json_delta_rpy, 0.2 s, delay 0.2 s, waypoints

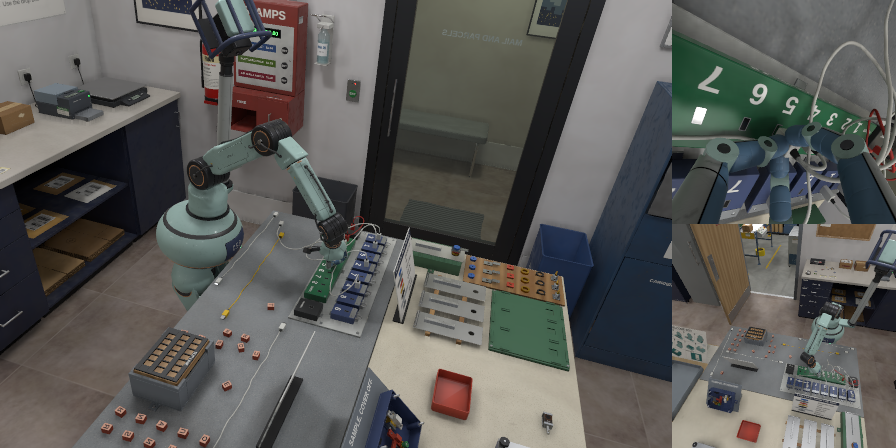R 512 -66 943, -8 46 -88, 5 89 46, 4, tips 0 -4 141, 12 3 144, -13 3 144. Base. Camera 877 -1500 2023, -21 82 -53, 95 29 8

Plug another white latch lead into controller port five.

{"arm": {"position": {"x": -0.6, "y": -0.2, "z": -9.7}, "rotation": {"roll": 2.2, "pitch": -0.1, "yaw": 0.0}, "grip": 0.09, "thumb": {"thumb_x": 0.0, "thumb_y": 12.5, "thumb_z": -8.3}, "index": {"index_x": -27.6, "index_y": -11.1, "index_z": -19.8}, "middle": {"middle_x": 27.2, "middle_y": -11.2, "middle_z": -18.8}}, "base": {"forward": -0.3, "left": 0.0, "turn_left": 0.0}}
